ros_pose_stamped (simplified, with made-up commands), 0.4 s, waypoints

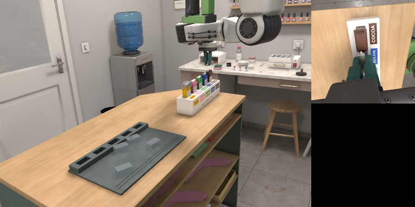R 833 -344 203, -1 0 -100, -92 -39 1, 10. Base. Camera -157 830 531, 74 -58 -35, -63 -77 -6
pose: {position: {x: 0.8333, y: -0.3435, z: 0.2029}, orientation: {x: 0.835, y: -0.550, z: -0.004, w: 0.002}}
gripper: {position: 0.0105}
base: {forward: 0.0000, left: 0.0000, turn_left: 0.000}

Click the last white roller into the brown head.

pose: {position: {x: 0.8412, y: -0.3668, z: 0.1777}, orientation: {x: 0.811, y: -0.585, z: -0.002, w: -0.002}}
gripper: {position: 0.0000}
